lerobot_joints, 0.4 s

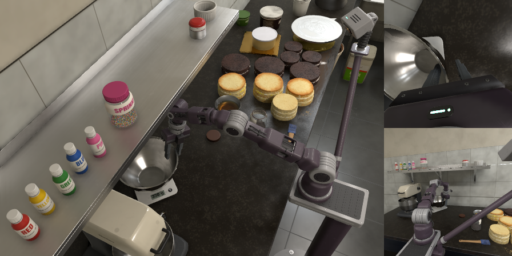R joints -9 62 -10 44 22 68 28, 688 59 956, 12 21 -97, -50 -83 -24, 45. Camera 174 739 2071, 34 -57 -75, -89 -45 -6
{"j1.pos": -8.6, "j2.pos": 62.3, "j3.pos": -10.0, "j4.pos": 43.8, "j5.pos": 21.9, "j6.pos": 67.5, "j7.pos": 28.1, "grip.pos": 41}

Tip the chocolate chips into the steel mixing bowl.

{"j1.pos": -7.2, "j2.pos": 54.5, "j3.pos": -12.1, "j4.pos": 47.5, "j5.pos": 20.2, "j6.pos": 70.1, "j7.pos": 27.5, "grip.pos": 84}
